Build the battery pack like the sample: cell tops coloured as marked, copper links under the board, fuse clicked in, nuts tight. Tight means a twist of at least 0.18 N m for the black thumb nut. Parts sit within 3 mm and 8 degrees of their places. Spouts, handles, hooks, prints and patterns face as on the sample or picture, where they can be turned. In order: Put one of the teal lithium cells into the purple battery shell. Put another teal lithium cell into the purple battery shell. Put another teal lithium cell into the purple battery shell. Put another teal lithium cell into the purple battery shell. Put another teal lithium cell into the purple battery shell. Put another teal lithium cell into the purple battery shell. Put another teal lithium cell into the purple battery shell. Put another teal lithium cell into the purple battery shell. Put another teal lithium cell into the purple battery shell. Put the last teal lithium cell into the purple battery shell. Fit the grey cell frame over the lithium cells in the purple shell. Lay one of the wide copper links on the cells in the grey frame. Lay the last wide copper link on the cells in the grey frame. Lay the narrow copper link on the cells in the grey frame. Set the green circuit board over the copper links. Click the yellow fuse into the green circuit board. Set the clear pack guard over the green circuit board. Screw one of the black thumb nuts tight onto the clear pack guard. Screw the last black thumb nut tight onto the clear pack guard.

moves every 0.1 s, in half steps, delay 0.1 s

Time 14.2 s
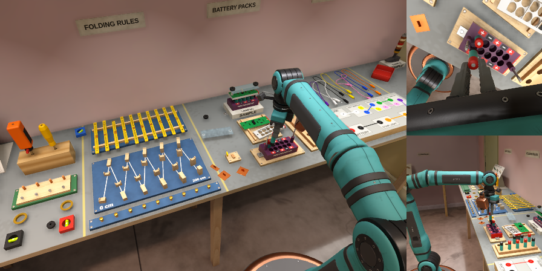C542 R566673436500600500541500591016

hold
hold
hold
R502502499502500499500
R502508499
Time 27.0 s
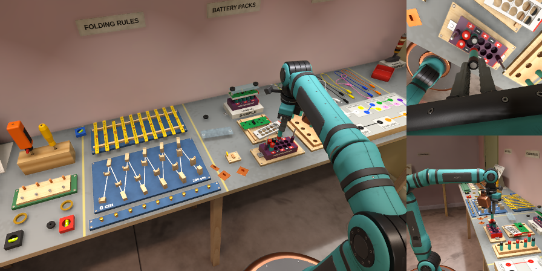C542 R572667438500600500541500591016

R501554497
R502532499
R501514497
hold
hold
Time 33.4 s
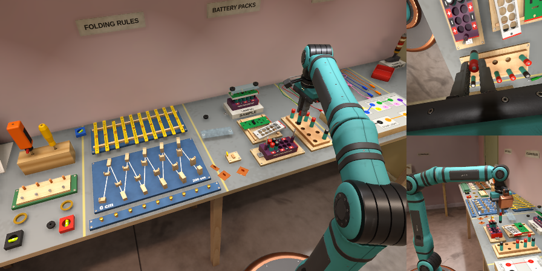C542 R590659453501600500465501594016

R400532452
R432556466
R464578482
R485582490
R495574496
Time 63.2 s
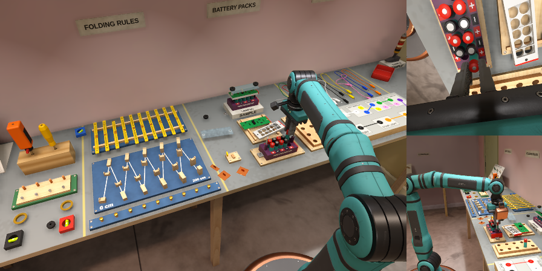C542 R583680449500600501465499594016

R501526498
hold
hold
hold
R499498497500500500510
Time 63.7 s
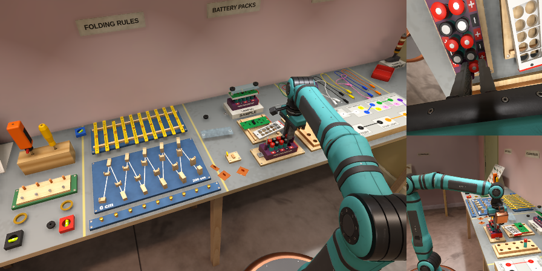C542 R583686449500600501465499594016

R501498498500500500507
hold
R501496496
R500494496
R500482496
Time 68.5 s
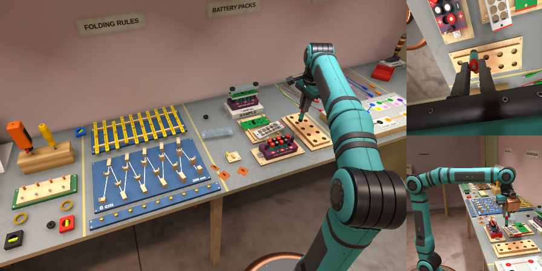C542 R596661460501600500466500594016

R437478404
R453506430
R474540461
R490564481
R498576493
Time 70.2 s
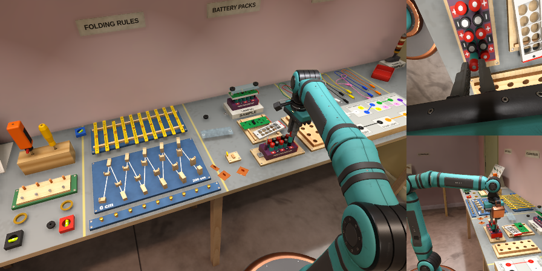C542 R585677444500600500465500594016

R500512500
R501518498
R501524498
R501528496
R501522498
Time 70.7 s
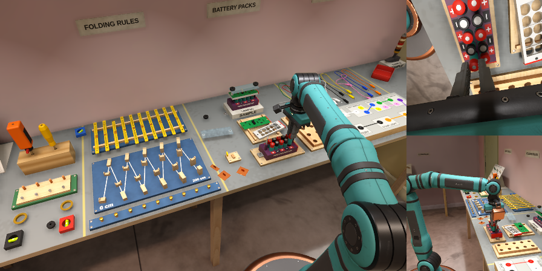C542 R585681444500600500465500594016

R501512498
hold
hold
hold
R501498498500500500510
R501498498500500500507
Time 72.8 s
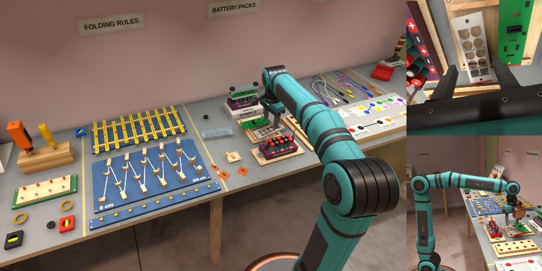C542 R570687472509600504454501589060

hold
hold
hold
hold
R502514496
R504528497
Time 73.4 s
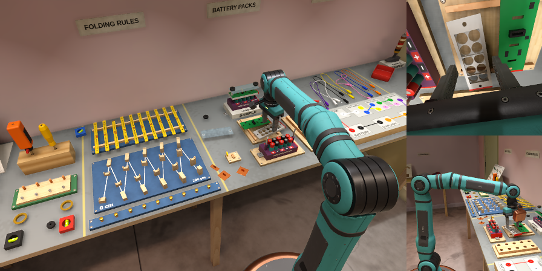C542 R569691472509600504454501589060

R504536497
R503530499
R501516498
R501506498500500500485
hold
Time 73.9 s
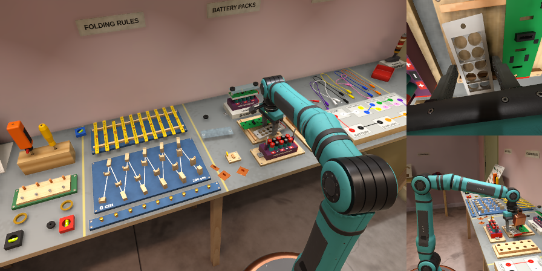C542 R570697472509600504454501589060

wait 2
R499496497
R499482497
R499460497500500500490
R501426494
R503398486499502502500
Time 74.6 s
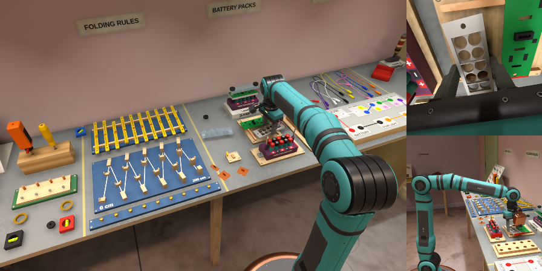C542 R570695473509600504454501589051

R506388454500506504500
R512392416498510508500
R516402380496514512500
R517416368495514511500
R516444380495514511500
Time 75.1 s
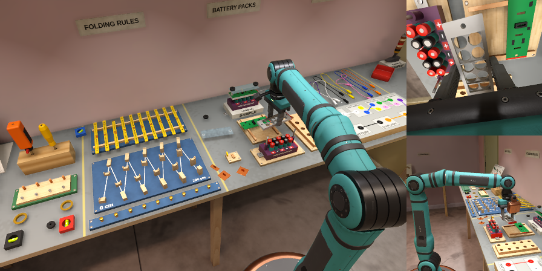C542 R571675462505600503458500591051

R512474401497510507500
R509508435498506506500
R505526465
R502526488
R501514496
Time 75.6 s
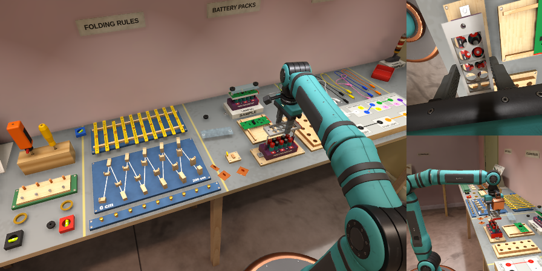C542 R574670443500600501465499594051

hold
hold
hold
R501502498
R501508498
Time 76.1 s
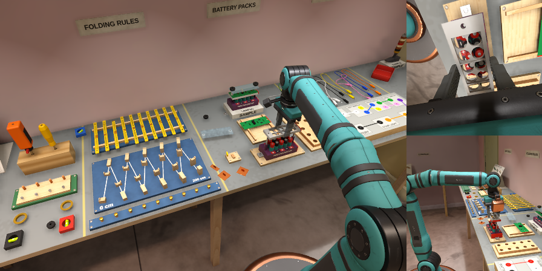C542 R574672443500600500465500594051

R501514498
R501518498
R501520498
R501522498
hold
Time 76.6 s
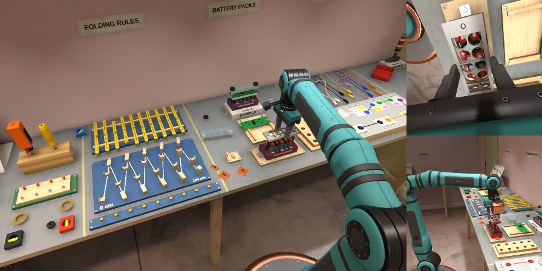C542 R574676443500600500465500594051

R501506498
hold
hold
R500508496
R500518496
R499530497
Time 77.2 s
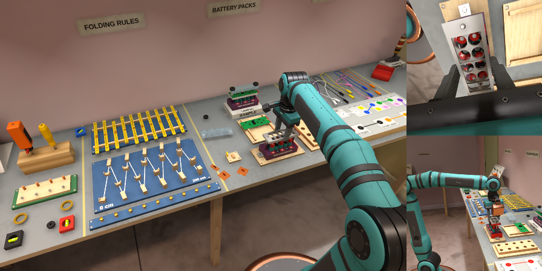C542 R574678443500600500465500594051

R501532498
R501528498
R501518498
R501510498
hold
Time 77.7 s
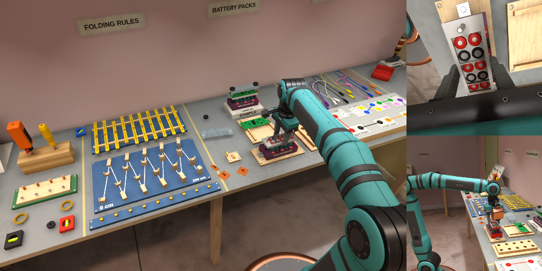C542 R574684443500600500465500594051

R501500498
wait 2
R501500498500500500510
R501500498500500500509
R501500498
hold
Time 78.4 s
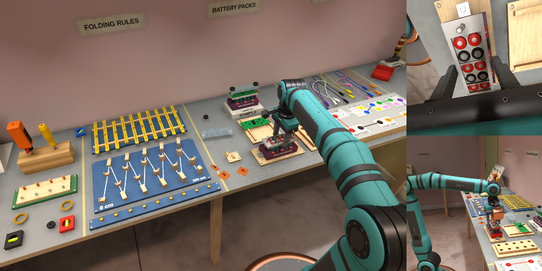C542 R574685443500600500465500594060

R501488498
R501472498
R489460489500496500500
R469456475500488500500
R437468457500474500500
R405488436500456500500
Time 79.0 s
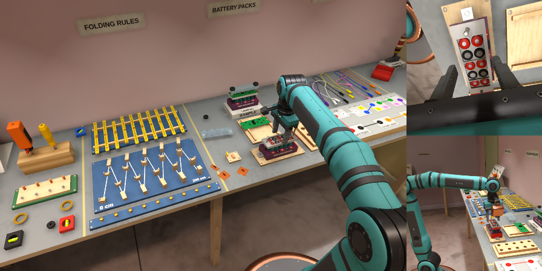C542 R571679441500600500461500592060

R382510421500440500461
R370520411500432500500
R370524410500430500500
R373526413499434502500
R394538428499446501500
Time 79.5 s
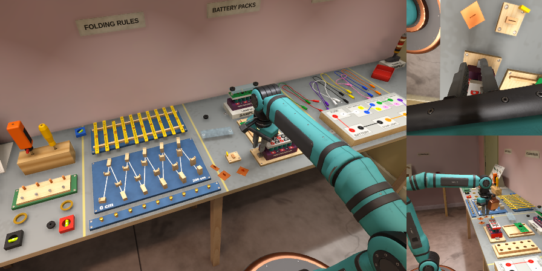C542 R547681425501600500426501567021

R428556451498464501500
R462568473
R485566488499494503500
R497548495
R501526497
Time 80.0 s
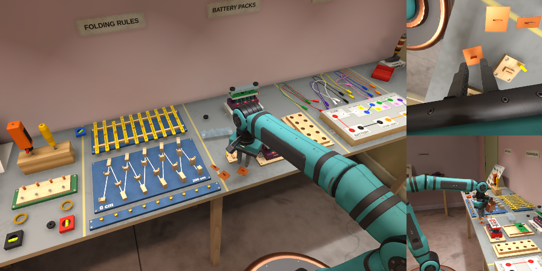C542 R534693417501600500414501551021

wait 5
R502498499
hold
hold
R503514501
R504530500500498500500
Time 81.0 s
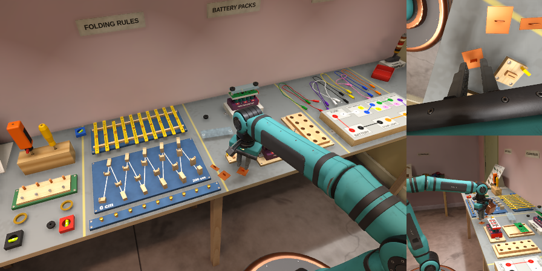C542 R534696417500600500414500551021

R504538500
R504530500
R502516499
R502506499502500499487
hold
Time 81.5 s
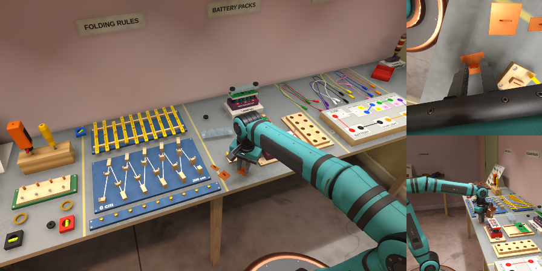C542 R535702417500600500413500550021

hold
hold
R502496499
R502482499
R502462499500500500490
R502428499
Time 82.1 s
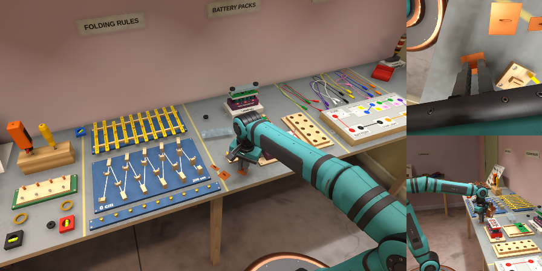C542 R535701417501600500413500550012

R504400500500502500500
R524388514501512502500
R549394529500524500500
R581408550498540501500
R602420565500552500500
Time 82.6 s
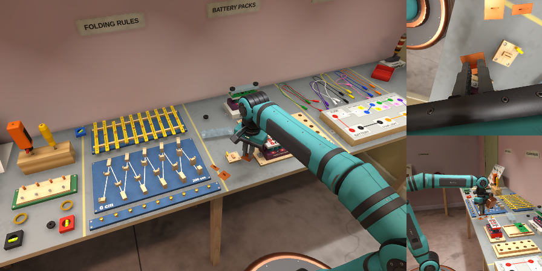C542 R540681420500600500418500557012

R619436576500560500500
R628450580502564499500
R632472582500562497500
R628494579500560497500
R605524566499546497500
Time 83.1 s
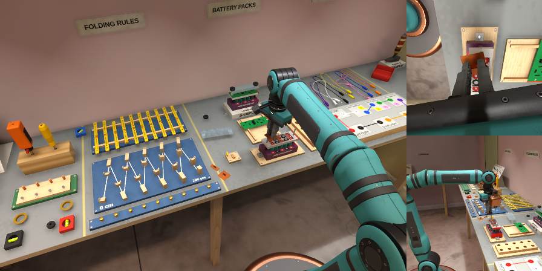C542 R564670436499600500449500586012

R575544547501530498500
R542554523501514498500
R519550507
R506534500
R501518498
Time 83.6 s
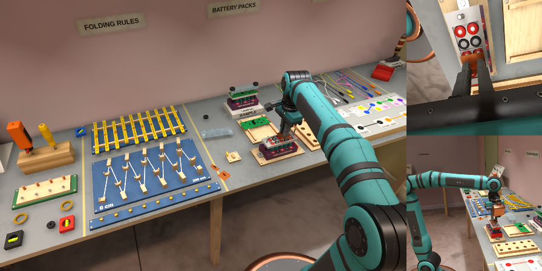C542 R577679444500600500465500594012

hold
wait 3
R499500497
R499504497
R499508497
R501510496
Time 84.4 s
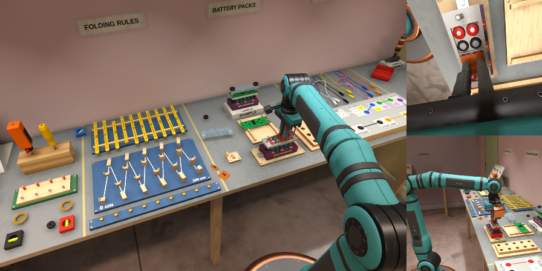C542 R576680444500600500465500594012

R501512496
hold
hold
hold
R501500498500500500510
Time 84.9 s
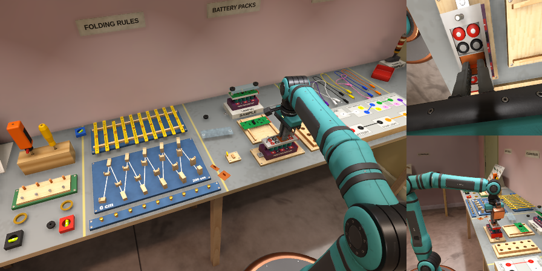C542 R577682444500600500465500594012

R501500498500500500506
hold
hold
R499496497
R499482497
R499466497
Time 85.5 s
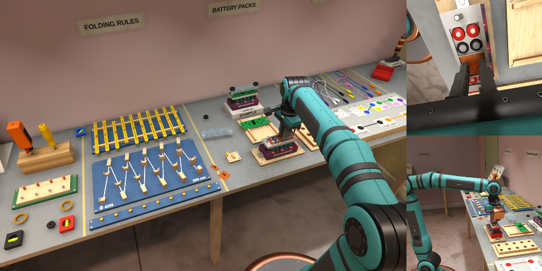C542 R577683444500600500465500594018

R494442493
R482430487500498500500
R447440469500492500500
R413462452500486500504
R385488438502478501500
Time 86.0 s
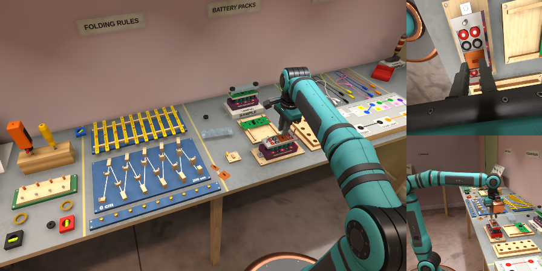C542 R573673442500600500464500593018

R373506430499474502500
R370524428499472502500
R369538427499470502500
R370546430499470502500
R370550429499470502500
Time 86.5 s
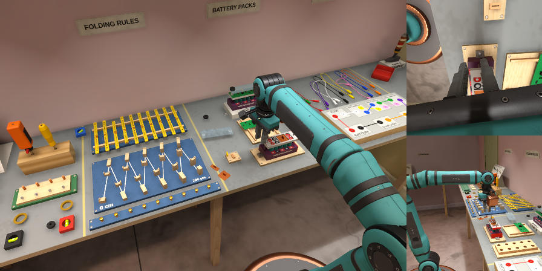C542 R548674429501600500448500585022

R370550428499472502500
R373552430500472503500
R393560439500478503500
R419568453500484503500
R454566473
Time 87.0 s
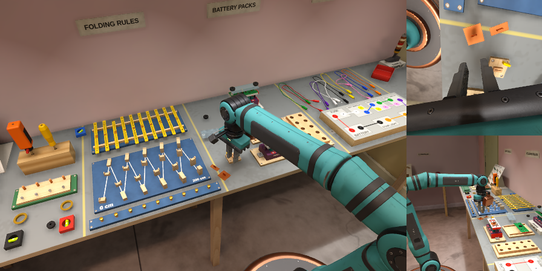C542 R521685415501600501431500573022

R479556487
R494534497
hold
hold
R501500499
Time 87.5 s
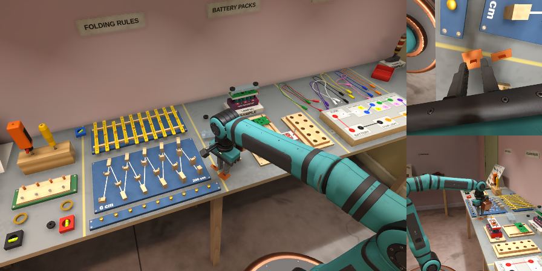C542 R515695411500600500429500570022

hold
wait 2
R504512499
R508528500499498499500
R508536500
R506530500
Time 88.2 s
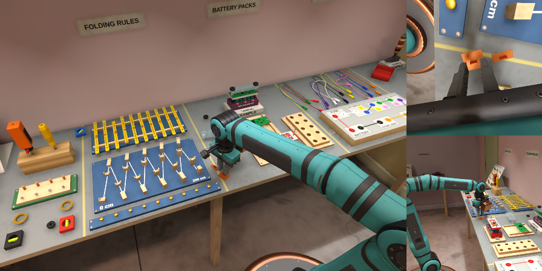C542 R516697411500600500429500570022

R501518499
R503508497501500501486
hold
R501498499
hold
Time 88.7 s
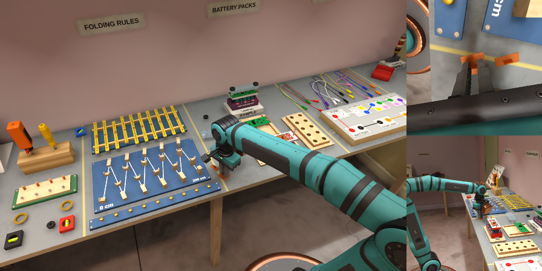C542 R516702411500600500428500570012

R499494499
R501482499
R501462499
R503432500
R508410503500502500500
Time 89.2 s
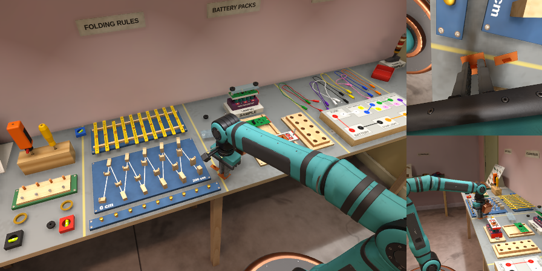C542 R516700411500600500428500570012

R538404519500508500500
R570414538500518500500
R603428555500526500500
R619438566500532500500
R630442571500534497500
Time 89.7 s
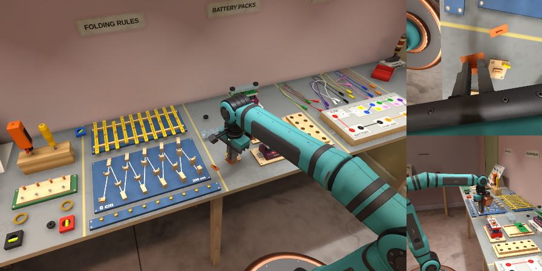C542 R525682417499600500434500575012

R632444572500536497500
R634446574500536497500
R632452572501536498500
R623468567501530498500
R604488556501522498500
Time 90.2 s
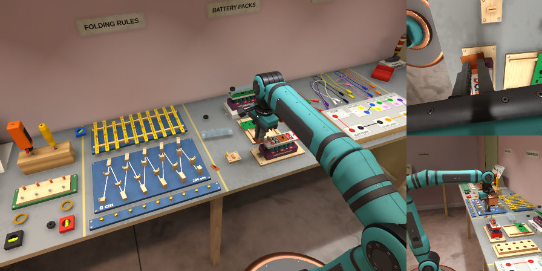C542 R552671432499600499455500589012

R571522538501514498500
R539550520
R517564506
R504556500
R501534498
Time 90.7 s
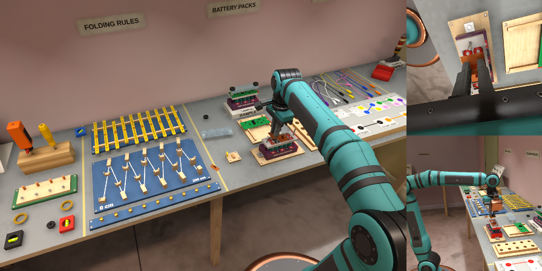C542 R566675440500600499465500594012

R501516498
hold
hold
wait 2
R500498496
R500502496
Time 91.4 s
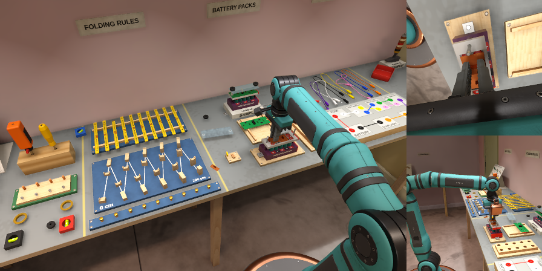C542 R567680440500600500465500594012

R500506496
R501510498
R501512498
R501510498
hold
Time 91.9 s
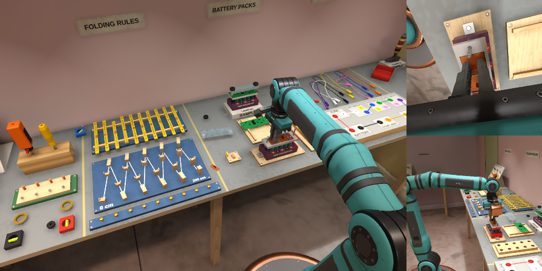C542 R566682440500600500465500594012

hold
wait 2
R501500498500500500510
R501500498500500500506
hold
hold
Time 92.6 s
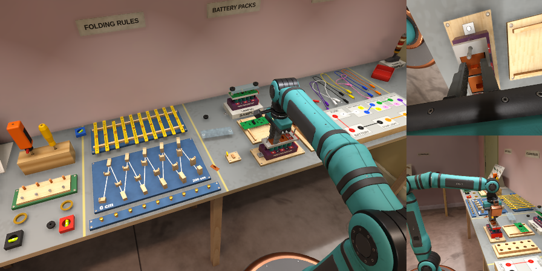C542 R566682440500600499465501594019

R500492500
R500478500
R501454498
R499426497
R484422492502496501500
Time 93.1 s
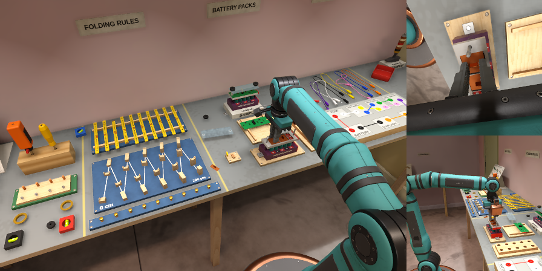C542 R566680440500600499465501594018

R459442485500492500500
R426478476500484500503
R396508468500476500500
R375530461500468500500
R365540458500464500500
